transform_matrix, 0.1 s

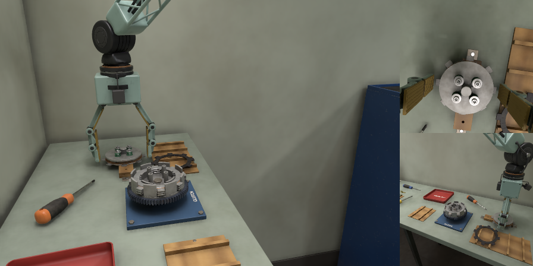R 1023 -171 30, 0 0 -100, -77 -64 0, 138. Base. Camera 429 524 395, 42 -85 -32, -90 -44 0
matrix: 0.637 -0.771 0.004 1.023 -0.771 -0.637 0.001 -0.171 0.002 -0.004 -1.000 0.030; gripper: 0.138
base: 0.000 0.000 0.000

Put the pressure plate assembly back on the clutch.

gripper: 0.120
